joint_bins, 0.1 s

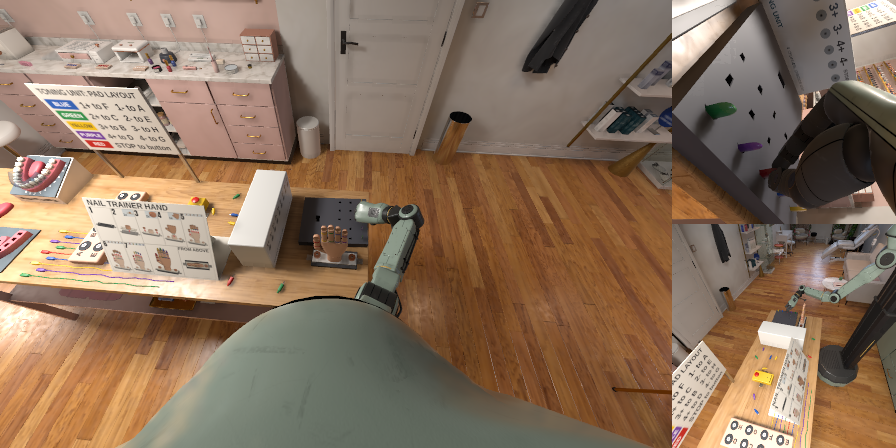R joints 33 27 63 56 -78 -125, 696 -181 904, 58 0 -81, 23 96 16, 0, tips 20 49 148, 22 65 150, 8 52 82, -14 49 73. Torso joints 752. Base. Head -6 55. Camera 102 -8 1722, 57 -6 -82, -10 -99 0

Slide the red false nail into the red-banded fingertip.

128 127 133 127 126 132 0 128 128 128 128 128 128 128 128 126 128 129 127 128 128 128 128 128 128
